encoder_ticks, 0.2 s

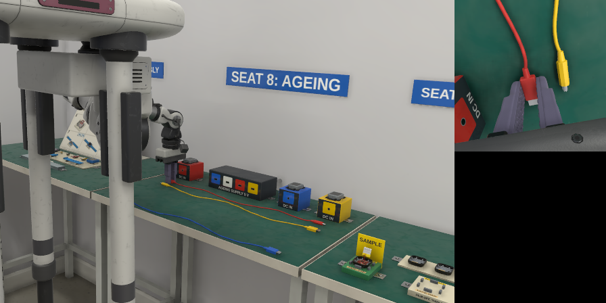R joints -77 102 109 94 -102 -70 -104, 698 296 16, 1 0 -100, -100 -2 -1, 16. Torso joints 603. Base. Camera -433 -840 466, 77 60 -21, 62 -78 5
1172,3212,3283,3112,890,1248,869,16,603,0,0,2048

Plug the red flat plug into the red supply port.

1164,3229,3250,3122,874,1218,938,0,603,0,0,2048
